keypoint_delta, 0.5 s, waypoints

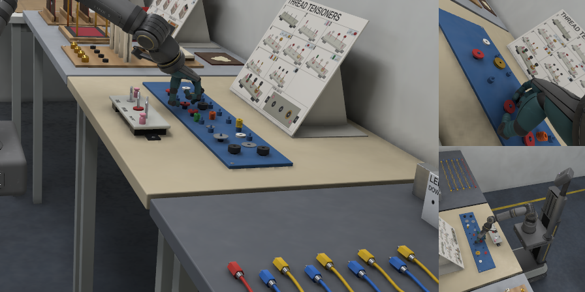R -43 455 1682, 3 100 2, 79 -4 61, 20, tips 13 17 91, 14 62 92, 6 36 62. Base. Camera 470, 3 31 95, 100 -8 0

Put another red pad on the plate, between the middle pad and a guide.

R501503500508500507491501494t501506500i501490500m500501500 B500500500
